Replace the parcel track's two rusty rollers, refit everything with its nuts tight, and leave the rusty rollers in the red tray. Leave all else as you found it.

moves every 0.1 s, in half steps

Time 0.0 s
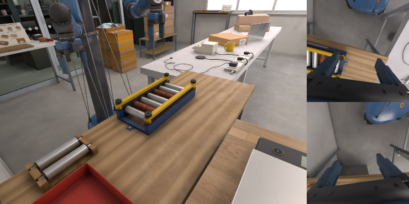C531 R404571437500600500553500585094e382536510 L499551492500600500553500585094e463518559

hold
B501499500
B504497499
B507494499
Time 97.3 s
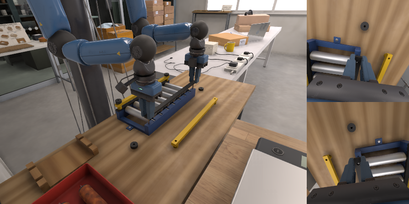C531 R489592371500600500421500562017e416535403 L543592440500600500579500438017e479535487

R502506505 L502506505
R499506506 L500506504
L498506504
R498506504 L496508503
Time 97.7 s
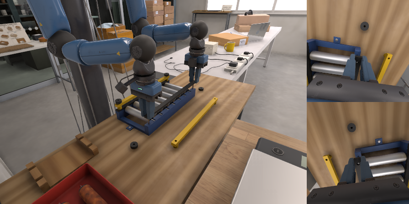C531 R489592371500600499421501562017e416535404 L543592440500600500579500438017e479535488

R496506503
R497506501 L496508500
R498506499 L496508498
R499506497 L499508497
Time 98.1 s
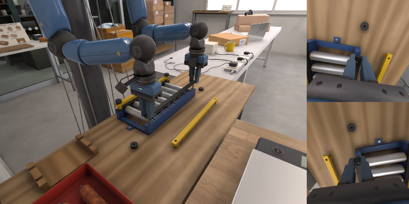C531 R489592371500600500421500562017e416535404 L543592440500600500579500438017e479535488

R502506496
R504506497 L502508496
R505506498 L504506497
L505506498
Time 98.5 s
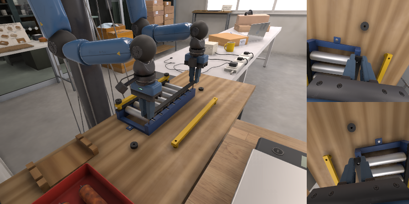C531 R489592371500600500421500562017e416535403 L543592440500600500579500438017e479535487

R504506500 L503506499
R502506501 L502506501
L500506500
hold
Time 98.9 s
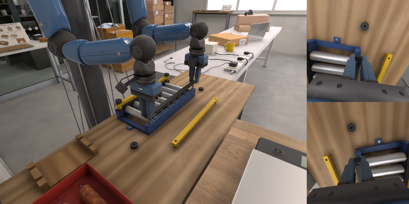C531 R489592371500600500421500562017e416535403 L543592440500600500579500438017e479535487

R502506501
hold
hold
R500502500 L500504500
R498500499 L498502499
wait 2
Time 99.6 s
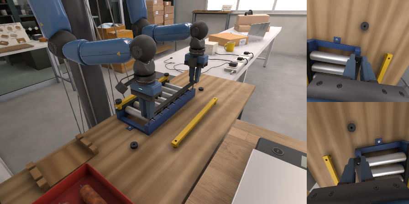C531 R489592371500600500421500562017e416535404 L543592440500600500579500438017e479535488

R498496499 L498498499
R498494499 L498494499
R500494500
hold
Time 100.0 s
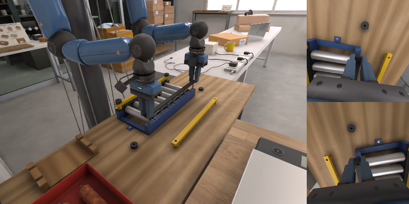C531 R489591371500600500421500562017e416535404 L543591440500600500579500438017e479535488

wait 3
R499500502
R501502503
hold
hold
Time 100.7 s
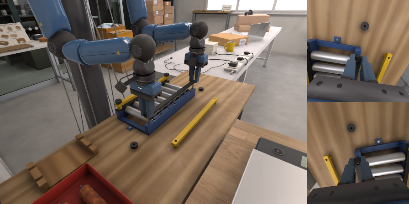C531 R489591371500600500421500562017e416535404 L543591440500600500579500438017e479535488

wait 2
L498500499
R499504502 L498504499
R499508502 L498508499
R499510502 L498510499
